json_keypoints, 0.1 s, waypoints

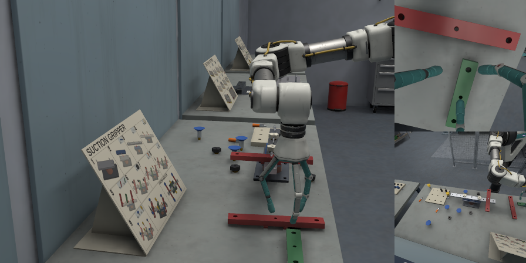R 472 -5 86, -1 -2 -100, -77 64 -1, 68, tips 0 -40 199, 35 20 200, -35 20 199. Base. Camera 969 981 603, -25 -93 -27, -97 26 0
{"arm": {"points": [472.6, -2.5, 205.6, 505.6, -33.1, 86.0, 437.9, 23.4, 85.3], "thumb": [0.0, -40.4, 199.4], "index": [35.3, 20.0, 199.9], "middle": [-35.0, 20.3, 199.4]}, "base": [0.0, 0.0, 0.000]}

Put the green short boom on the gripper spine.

{"arm": {"points": [475.1, 32.0, 199.7, 513.0, 7.5, 79.9, 437.3, 54.0, 79.4], "thumb": [0.0, -40.6, 199.4], "index": [35.3, 19.9, 199.9], "middle": [-35.4, 20.6, 199.3]}, "base": [0.0, 0.5, 0.000]}
